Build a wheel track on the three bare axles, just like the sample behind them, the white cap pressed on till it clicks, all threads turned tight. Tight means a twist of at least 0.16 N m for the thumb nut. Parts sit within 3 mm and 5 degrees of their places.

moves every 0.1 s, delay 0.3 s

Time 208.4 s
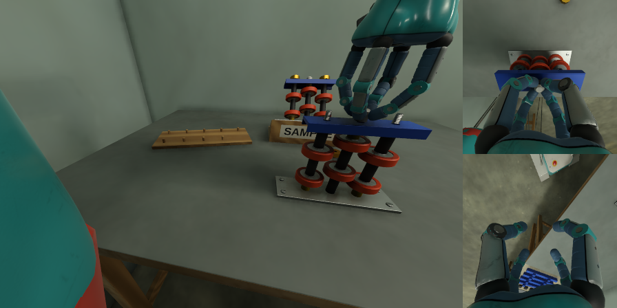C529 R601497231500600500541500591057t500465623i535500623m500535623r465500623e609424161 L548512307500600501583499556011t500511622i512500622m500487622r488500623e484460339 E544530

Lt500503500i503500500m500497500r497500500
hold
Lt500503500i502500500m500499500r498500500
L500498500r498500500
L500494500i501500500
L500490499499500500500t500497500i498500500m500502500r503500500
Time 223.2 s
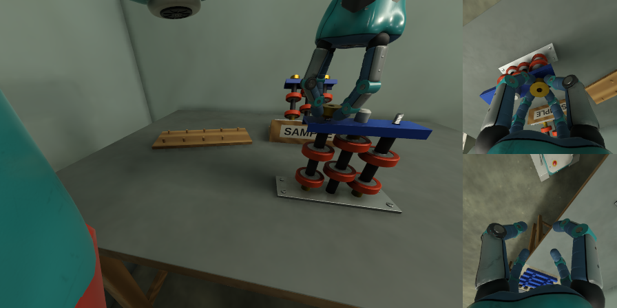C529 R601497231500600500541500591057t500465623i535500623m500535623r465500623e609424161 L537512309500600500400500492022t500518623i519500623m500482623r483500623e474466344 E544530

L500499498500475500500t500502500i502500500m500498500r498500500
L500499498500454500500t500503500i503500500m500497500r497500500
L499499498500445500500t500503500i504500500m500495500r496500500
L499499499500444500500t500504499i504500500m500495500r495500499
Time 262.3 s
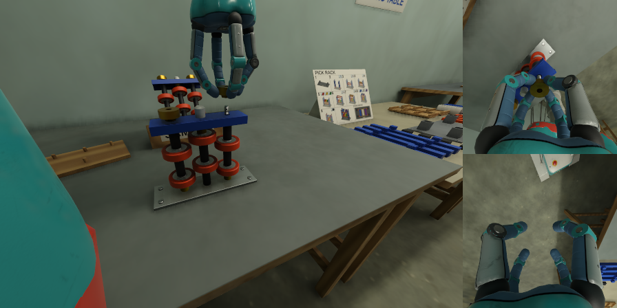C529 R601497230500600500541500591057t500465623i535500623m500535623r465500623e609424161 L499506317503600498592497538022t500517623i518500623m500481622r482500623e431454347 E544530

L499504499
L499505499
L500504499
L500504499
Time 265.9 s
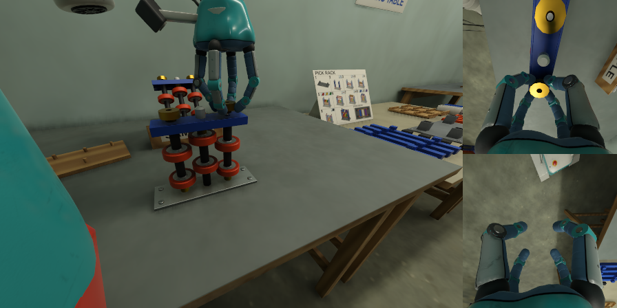C529 R601498230500600500541500591057t500465623i535500623m500535623r465500623e609424161 L499512317503600498404504527023t500518623i519500623m500481622r482500623e432464348 E544530

L500498499498444501500r497500500
L500499499498444501500m500499500
L499499500498444501500t500501500r498500500
L499499500499444501500t500501500i501500500m500499500e499493499
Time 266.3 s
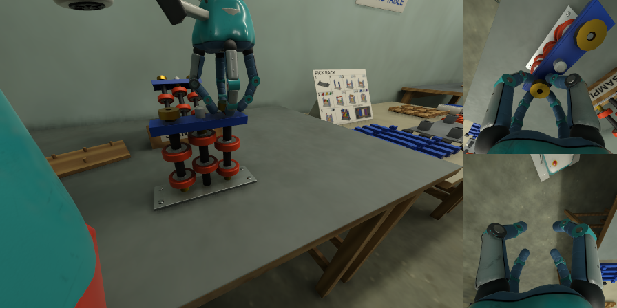C529 R601498230500600500541500591057t500465623i535500623m500535623r465500623e609424161 L499512317504600498406503465031t500522623i522500623m500477623r478500623e431463348 E544530

L499499499499444501500t500501500
L500498499498444501500
L500499500498444501500
L500499500498444501500
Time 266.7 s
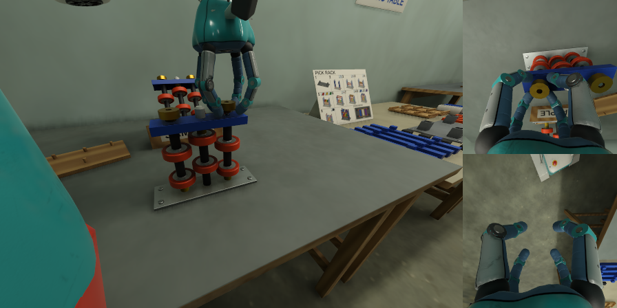C529 R601497230500600500541500591057t500465623i535500623m500535623r465500623e609424161 L499512317504600498462500408034t500524623i524500623m500476623r476500623e431461348 E544530

L500499499498444501500
L499500498498444501500e500495499
L499499499498444501500r498500501
L499498500498444501500
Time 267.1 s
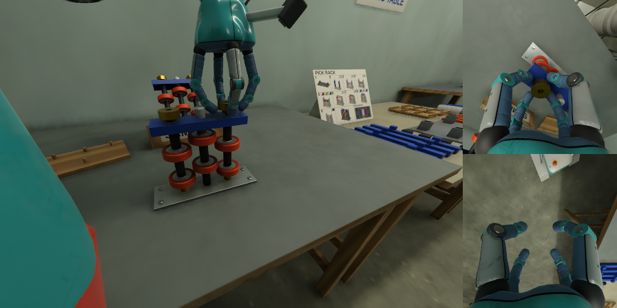C529 R601498230500600500541500591057t500465623i535500623m500535623r465500623e609424161 L499512317504600498542496409035t500524623i524500623m500476623r478500622e431460348 E544530

L499499500498444502500
L499499499498444502500
L500499499499444501500
L500499500499444501500e501495499
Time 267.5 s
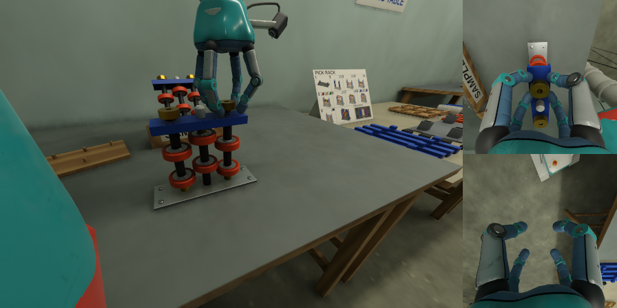C529 R601497230500600500541500591057t500465623i535500623m500535623r465500623e609424161 L499512317504600498595496469035t500524623i524500623m500476623r475500623e431458348 E544530

L499499499498444501500m500499501
L499500498498443501500
L499499499498443501500
L500499500498444501500
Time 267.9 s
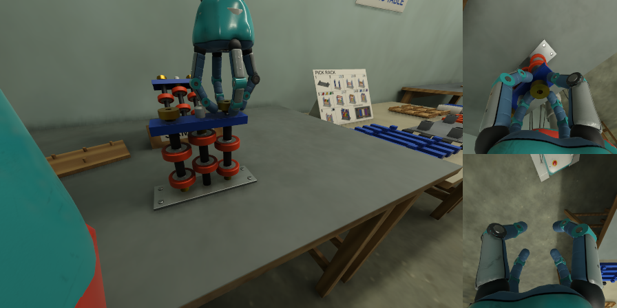C529 R601497230500600500541500591057t500465623i535500623m500535623r465500623e609424161 L499512317504600498587498549033t500524623i524500623m500478622r475500623e431457347 E544530

L500499500498444502500e502495499
L500499499498444502500
L499499499499444501500
L499499499499444501500
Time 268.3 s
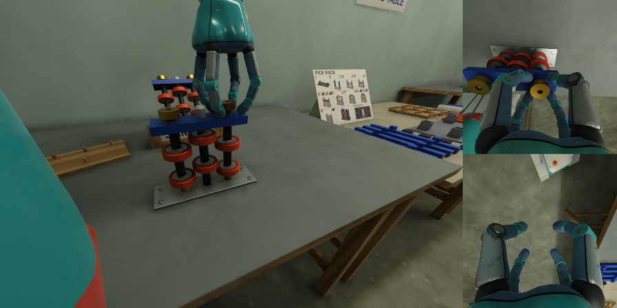C529 R601497230500600500541500591057t500465623i535500623m500535623r465500623e609424161 L499513317504600498523501597036t500524623i524500623m500475623r475500623e431456347 E544530

L499500498498448501500t500496500i498500501m500505500r505500500
L499500498498465501500t500495500i498500501m500506500r506500500
L499499499499485500500t500495500i496500501m500506500r506500500
L500499500500496500500t500495500i495500500m500506500r506500500
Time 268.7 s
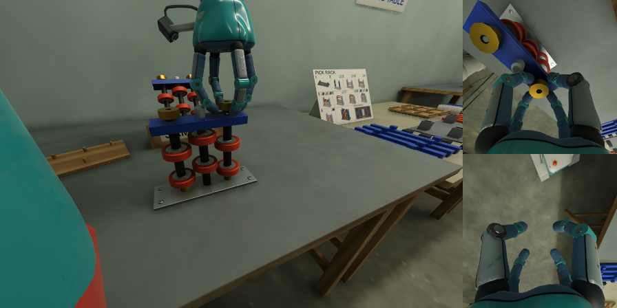C529 R601497230500600500541500591057t500465623i535500623m500535623r465500623e609424161 L499512317504600498445504583035t500524623i522500622m500475623r475500623e431455347 E544530

Lt500500499i494500500m500506500r501500500
Lt500498499i497500499m500503499r503500499
Lt500493497i490500495m500510495r511500495
Lt500487494i484500491m500516491r518500491
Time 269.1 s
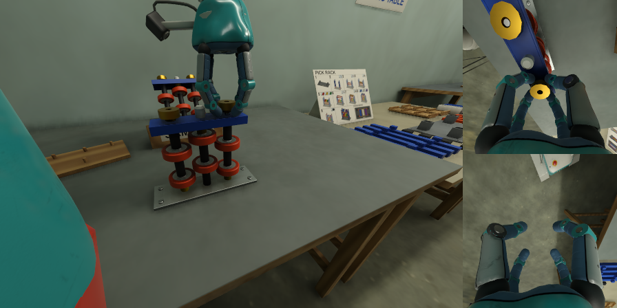C529 R601497230500600500541500591057t500465623i535500623m500535623r465500623e609424161 L499513317504600498427504569025t500520624i520500624m500481624r481500624e431455347 E544530

Lt500489495i485500492m500515492r516500492
Li486500493
hold
Li486500493
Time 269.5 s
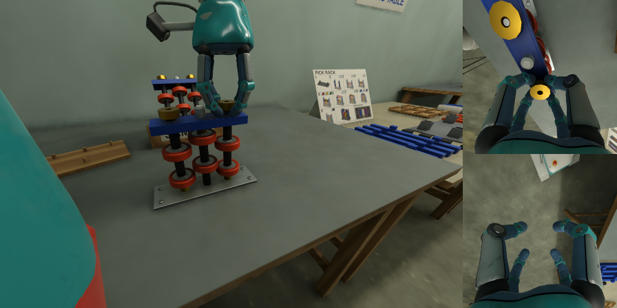C529 R601497230500600500541500591057t500465623i535500623m500535623r465500623e609424161 L499513317503600498428504569022t500518623i518500623m500483623r482500623e431455347 E544530

Lt500490495i485500492m500515492r516500492
L500497499m500516492
Lt500489495i484500492
L500497499500512499500m500516491r517500491
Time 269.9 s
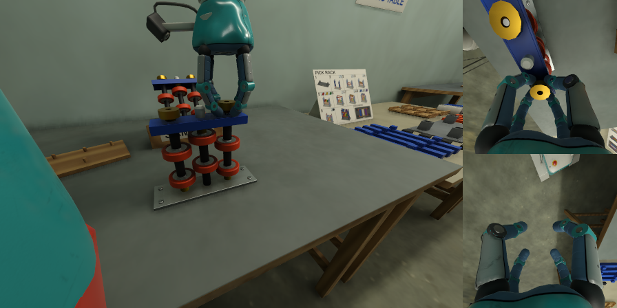C529 R601497230500600500541500591057t500465623i535500623m500535623r465500623e609424161 L499513317503600498428504569022t500518623i518500623m500483623r482500623e431455347 E544530

L500497499501534499500m500517491e499498500
L500497499502550499500t500488495i483500492
L500497499502556498500r518501491
L500497500502557498500t500487494i482501491m500518490r519501490
